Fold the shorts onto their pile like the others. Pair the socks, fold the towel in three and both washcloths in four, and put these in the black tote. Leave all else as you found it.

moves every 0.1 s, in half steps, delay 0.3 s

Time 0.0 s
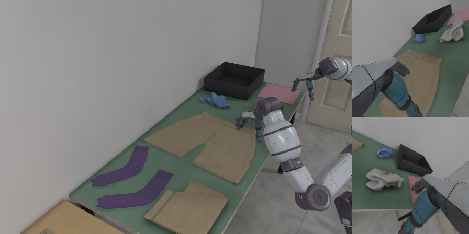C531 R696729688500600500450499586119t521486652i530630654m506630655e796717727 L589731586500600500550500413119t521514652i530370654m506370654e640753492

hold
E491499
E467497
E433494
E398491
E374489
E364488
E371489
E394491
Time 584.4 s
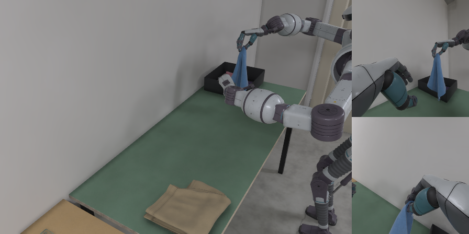C531 R599662715456586473411462524000t523550654i532565655m508563656e735651795 L569691638528566570549552430044t521474653i530410654m506409654e637659497

R500498500506468485500 L507516505507492487500e512528496
R502498499507468487500e486476496 L507514505507492487500e512530498
R502500499507470487500 L506514503507494487500e512534498
R500500500507470487500 L506514503505494488500e514532497
R499500498509470486500 L507514505505494488500e513536500
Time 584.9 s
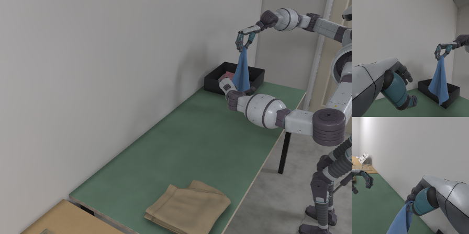C531 R599663715474592469404472496000t523550654i532565655m508563655e734644795 L571694640530559575559551437044t521474653i530410654m506409654e639664496

R501500497509468486500 L507514505508492489500e515536499
R503502496509468488500 L507516505508492489500e517536498
R503502496511468492500 L507514505507492487500e516538500
R501496497514470492500 L507510505507494487500e516536500
R503502496516470491500 L509514504507494487500e518536499
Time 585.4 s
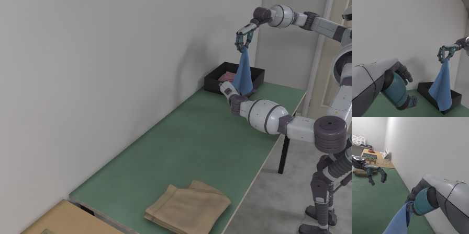C531 R601663715492596471406483470000t523550654i532565655m508563655e728641793 L572698641531551580567547443044t521474653i530410654m506409654e642672496

R502502495516470491500 L509514504508494489500e519538501
R502500495514470492500 L507512505508492489500e519536501
R503502496514470492500 L509514504507492487500e519534501
R503504496514470492500 L509514504505492488500e519534501
R503500496517470493500 L510512506505494488500e520534503
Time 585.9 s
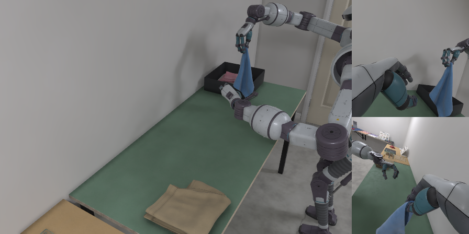C531 R602664714504598483417494445000t523550654i532565655m508562655e719640789 L574700642531543585575543450044t521474653i530410654m506409654e646681496

R503500494516470491500 L510512506507494487500
R503500494516470491500 L509512504507494487500
R502506492514470492500 L509516504507492487500e520532503
R502502495514470492500 L510512506508492489500e522536504
R503500494516470491500 L510512506508492489500e522534504
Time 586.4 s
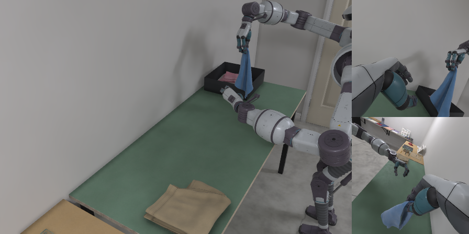C531 R603664714513599498434507425000t523550654i532565655m508562655e710636784 L577703644530535589582537457044t521474653i530410654m506409654e651689497

R503500494516470491500 L510512506505494488500e520528503
R503502494517470493500 L509514504505494488500
R503504494514470497500 L512514505507494487500
R505502493513468500500e479480482 L512512505507492487500
R506502494514468501500e483482486 L513512507507492487500e522526504
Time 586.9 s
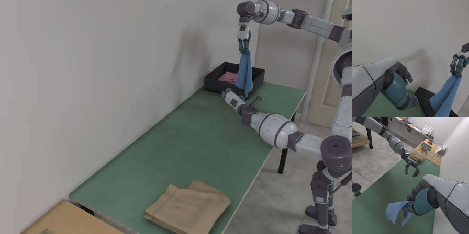C531 R604665713517597515456521413000t523551654i532565655m508562655e701633778 L579706645528527592588530464044t521474653i530410654m506409654e656697498

R506500494515468503500 L513510507507492487500e522528506
R505502493514468504500 L512512505507494487500e522528506
R505502493513468502500 L510512506506494490500e518522504
R506504494513470502500 L510512506506494490500e518520504
R506504494514470501500 L513512507507492487500e520520503
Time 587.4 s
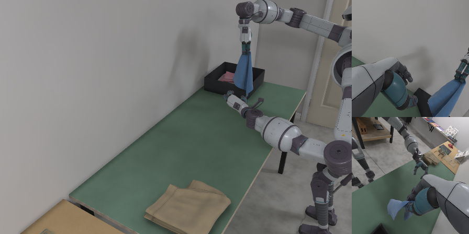C531 R605665713510595530481532407000t523551654i532565655m508562655e695630774 L582709647524518595593522472044t521474653i530410654m506409654e661704499

R508500493515470503500 L512510505507492487500e520518503
R508502493514468504500 L514512504507492487500e520518503
R509502495514468504500 L512512505505494488500e518518504
R507502496513468502500 L513512507505494488500e516516505
R507502496514468501500 L513510507507494487500e515514503
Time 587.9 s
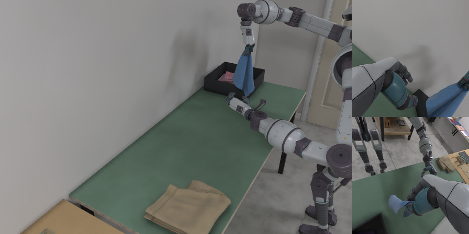C531 R606666712498591542505542410000t523551654i532565655m508561655e693628771 L584712648520511597597514479044t521474653i530410654m506409654e666709500

R506502494513470502500 L513510507507492487500
R507504496513472502500 L512510505506494490500
R505502497511474503500 L512508505504494491500
R505502497510480501500 L509506504505496493500
R504502498507486501500 L506506503503496494500
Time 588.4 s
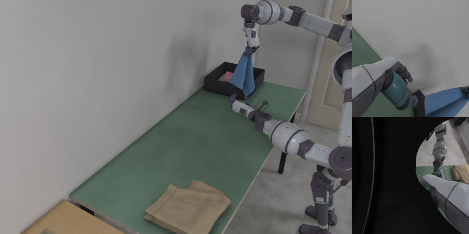C531 R607666711482585549527552419000t524551654i532565655m508561655e691626770 L587714650514504599599504485044t521474653i530410654m506409654e670713500

R502502499504492500500
hold
hold
hold
hold
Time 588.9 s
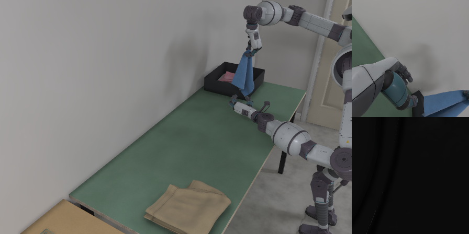C531 R607667711474582552537558427000t524551654i532565655m508561655e691625769 L589715651512500599599500488044t521474653i530410654m506409654e672714501

hold
hold
hold
hold
hold
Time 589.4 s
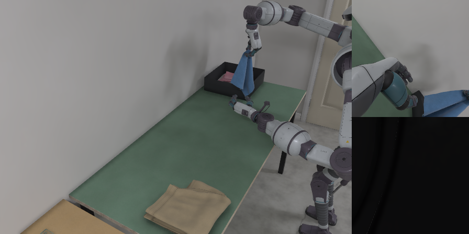C531 R607667711475582552537558427000t524551654i532565655m508561655e691625769 L589715651512500599599500488044t521474653i530410654m506409654e672714501

hold
hold
hold
hold
hold
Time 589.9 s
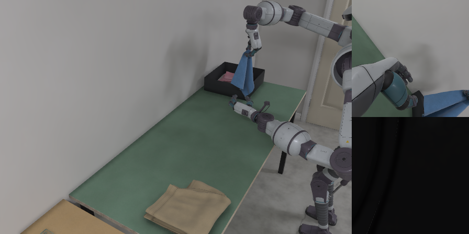C531 R607667711475582552537558427000t524551654i532565655m508561655e691625769 L589715651512500599599500488044t521474653i530410654m506409654e672714501

hold
hold
hold
hold
hold
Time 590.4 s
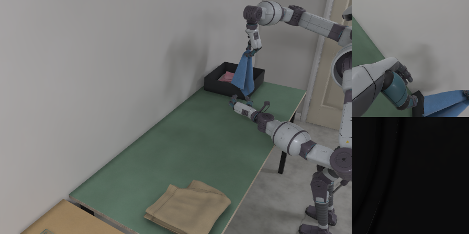C531 R607667711475582552537558427000t524551654i532565655m508561655e691625769 L589715651512500599599500488044t521474653i530410654m506409654e672714501

hold
hold
hold
hold
hold
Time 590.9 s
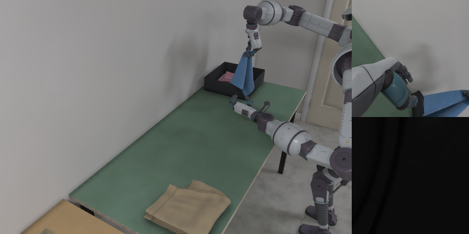C531 R607667711475582552537558427000t524551654i532565655m508561655e691625769 L589715651512500599599500488044t521474653i530410654m506409654e672714501

hold
hold
hold
hold
hold
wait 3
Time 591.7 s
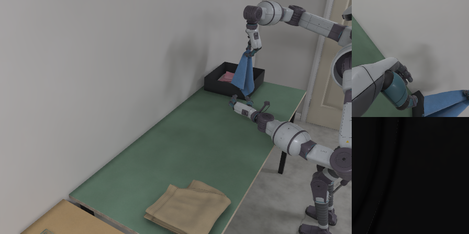C531 R607667711475582552537558427000t524551654i532565655m508561655e691625769 L589715651512500599599500488044t521474653i530410654m506409654e672714501

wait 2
R497498499500504500500 L501500502
R496498500498510501500 L503500501500498500500
R491498500497518499500 L504500503500496500500
R487500500497524499500 L505502502500494500500
R484500500497530499500e493492492 L506500503502494499500
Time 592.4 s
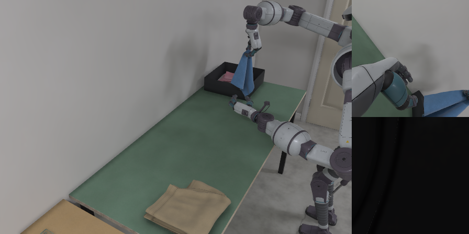C531 R607666711475582552536558427000t524551654i532565655m508561655e691625769 L589715651512500599599500488044t521474653i530410654m506409654e672714501

R483500502498532501500 L505500502502494499500
R483496502498534501500 L506500503500494500500
R483498502496534502500 L506500503500494500500
R483498502496534500500 L505500504501494502500
R483500502496534500500 L504500503501492502500
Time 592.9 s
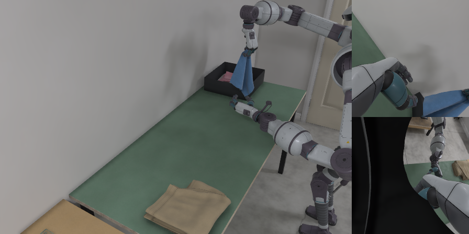C531 R605666711487583554519556419000t524551654i532565655m508561655e689624767 L590715651507499600600500493044t521474653i530410654m506409654e673715501

R483498502496534502500 L505500502500492500500
R483498502496534502500e498494496 L506502503502494499500
R483498502498534501500e497492495 L506502503502494499500
R483498502497534499500e497494495 L506502503500494500500
R483500502496534500500e495498496 L505500502500492500500
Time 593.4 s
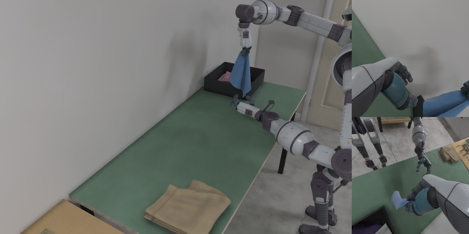C531 R601666712503585553494553416000t524551654i532565655m508561655e687624766 L591715652501499600600500499044t521474653i530410654m506409654e675716501

R482498505496534502500 L506500503500494500500
R484500504496534502500 L506500503500494500500
R484498504498534501500 L506500503501494502500
R483500502498534501500 L506502503503492501500
R483498502499536503500 L506502503502492499500
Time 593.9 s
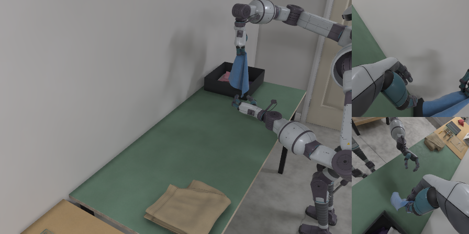C531 R597666712518586548469551420000t523551654i532565655m508561655e686623764 L592716653495499600600500505044t521474653i530410654m506409654e676718502

R483498502497536504500e502490499 L504498503500494500500
R483498502497534504500 L504498503500494500500
R483500502499534503500 L506502503500494500500
R483500502499534503500 L506504503502492499500
R483498502499534503500 L506500503500492500500
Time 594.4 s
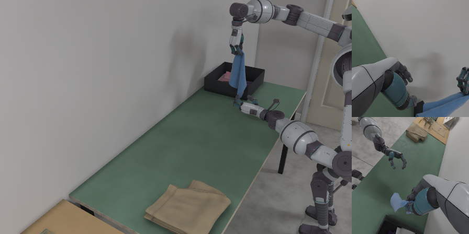C531 R594665712531587538446549432000t523551654i532565655m508562655e685622763 L593715653489498599599500511044t521474653i530410654m506409654e678720503

R484496504499532503500 L505500502500494500500
R490498503499520503500
hold
hold
R494500501501514502500 L502500504501496502500
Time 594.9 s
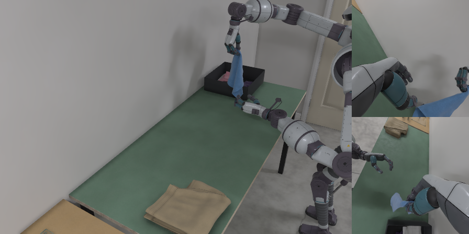C531 R590665712539588527427548450000t523551654i532565655m508562655e685621763 L594716654484498599599500516044t521474653i530410654m506409654e680723505

R488500502499528503500e502490499 L505500504501494502500
R483498502499536503500 L506500503502494499500
R486496503499536503500 L505500502502494499500
R486500503499534503500 L506502503500492500500
R486500503497534504500 L506502503500492500500
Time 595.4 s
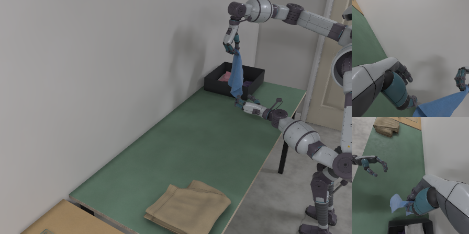C531 R588665712541589522421546459000t523551654i532565655m508562655e685621763 L595716655481497598598501519044t521474653i530410654m506409654e681725506

R487498505499534503500 L505500504500494500500e514520513
R487498505499534503500e502488499 L506502503500494500500e517520514
R488500504499534503500e501486497 L506500503502494499500e514518513
R488496504501536502500 L506498503503492501500e511514512
R488500504501536502500 L505502502500492500500e512516514
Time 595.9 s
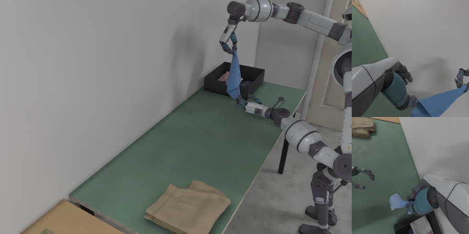C531 R584665713543590508412544484000t523551654i532565655m508562655e685619762 L596716655476497597597500524044t521474653i530410654m506409654e684728509

R488500504501534502500 L506502503500494500500e514518513
R488500504501534502500 L505500504500494500500e512516514
R488498504501534502500 L505498504501494502500e512516514
R490496503501534502500 L505500504501494502500
R491502505501534502500 L505504502502492499500
